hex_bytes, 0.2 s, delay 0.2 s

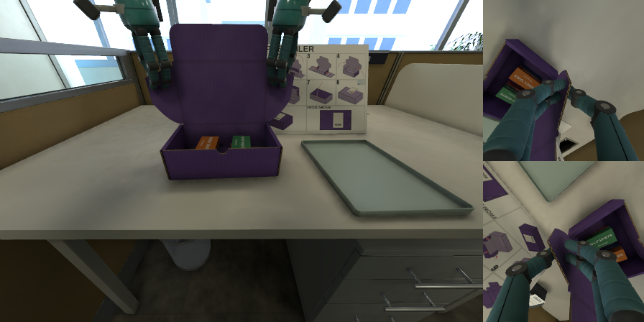R 92 39 423, -2 99 16, -53 13 -84, 8, tips 0 -16 146, 12 10 146, -12 9 147. L -187 42 399, -2 99 15, -68 -13 72, 0, tips 0 9 145, 12 -3 146, -12 -9 147. Base. Head 0 32. Camera 222, 0 53 85, 100 0 0

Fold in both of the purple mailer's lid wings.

8298CA80A839797B97FFF80085A7DC8007E67E28007A87E082874780D7E979747FFF6800800800800800800800800800800800800800800
